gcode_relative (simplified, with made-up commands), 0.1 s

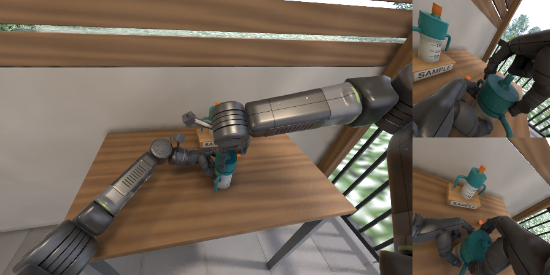R 474 -214 120, 0 1 -100, 74 -67 -1, 61, tips 16 8 124, 24 84 125, 6 84 125, -10 43 56, -22 42 51. L 479 -211 52, -69 -56 -45, -63 77 0, 51, tips 15 -13 124, 24 -79 125, 6 -79 125, -10 -43 56, -22 -42 51. Camera 157 -29 487, 74 -26 -62, -30 -95 4

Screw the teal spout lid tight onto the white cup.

T1 G91 G1 X0.0 Y-0.3 Z-0.1 A-0.2 B0.0 C-11.3 S45.9
T2 G91 G1 X0.0 Y0.0 Z0.0 A0.0 B0.0 C0.0 S36.1
